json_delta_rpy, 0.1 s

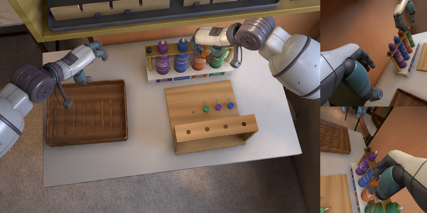R 769 -141 244, 2 -1 -100, 64 77 0, 13, tips 22 42 153, 31 74 154, 6 76 154. L 756 235 268, 23 -21 -95, -71 63 -31, 67, tips 22 -14 153, 30 -102 155, 6 -102 154. Base. Camera 263 77 1195, 33 -4 -94, -13 -99 0

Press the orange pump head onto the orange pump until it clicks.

{"right": {"position": {"x": 7.1, "y": -1.9, "z": 8.1}, "rotation": {"roll": 0.0, "pitch": -0.1, "yaw": -4.1}, "grip": 0.00, "thumb": {"thumb_x": 0.5, "thumb_y": 2.5, "thumb_z": -1.5}, "index": {"index_x": 0.1, "index_y": -1.7, "index_z": -1.3}}}
